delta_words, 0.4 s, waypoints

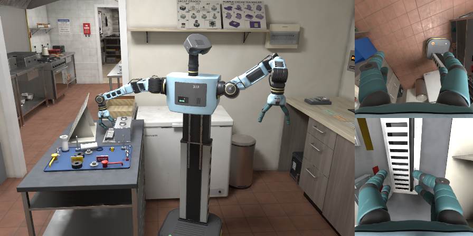R -531 756 2081, 12 99 -3, -99 12 -12, 49, tips 18 -61 131, 19 5 128, -19 9 130, -19 -61 131. L 478 452 1362, 0 100 0, -96 0 27, 112, tips 19 66 131, 19 -66 131, -19 -66 131, -19 66 131. Base. Camera 820, 0 31 95, 100 -1 0

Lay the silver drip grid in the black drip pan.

R left 3 up 7 near 1 tipaway 0 open 1t500500500i500500501m500496500r500500500 L right 0 tipaway 0 B500500500
